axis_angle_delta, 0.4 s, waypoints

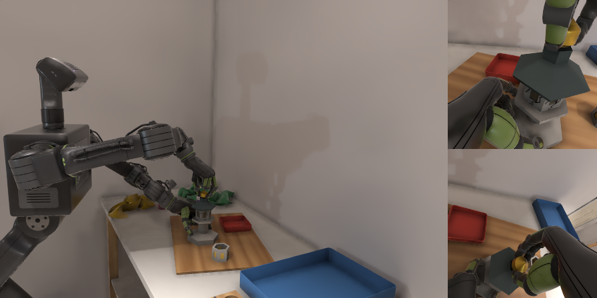R 501 40 183, -2 2 -100, 93 -36 -3, 17, tips 16 32 124, 24 63 125, 6 64 125, -10 40 60, -21 40 54. L 491 58 38, 38 -56 -74, -84 -54 -2, 48, tips 21 -4 124, 17 -91 125, 6 -44 73, -10 -41 64, -21 -39 58. Base. Camera 394 -1138 569, 15 97 -18, 99 -14 3

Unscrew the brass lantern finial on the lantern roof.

right position: 0.1 -0.1 0.2; rotation: 0.03 -0.02 1.00 49.8; gripper: 0.2; thumb: 0.1 2.3 -0.9; index: -0.3 -1.4 -0.5; middle: 0.0 -1.3 -0.5; ring: 0.0 0.1 -0.3; little: 0.0 0.1 -0.2
left position: -0.2 0.0 -1.0; rotation: 0.35 0.93 -0.02 1.2; gripper: 3.3; thumb: -0.6 -0.3 0.0; index: -0.2 0.4 0.0; middle: 0.0 0.0 -0.1; little: 0.0 0.0 0.0
base: 0.0 0.0 0.0
